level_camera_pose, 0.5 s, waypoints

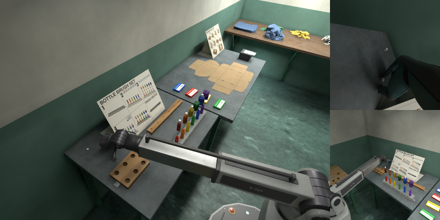R -246 857 633, 12 92 37, -96 1 28, 8, tips 15 28 122, 16 67 123, 6 36 86, -8 32 78, -18 33 70. Base. Camera 874, 4 66 75, 100 -6 0
R438714408512592537404501528008t500500500i500500500m500500500r500500500l500500500 B500500500

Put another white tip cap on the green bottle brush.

R439715408512592537404501529006t499503500i500496499l501500500
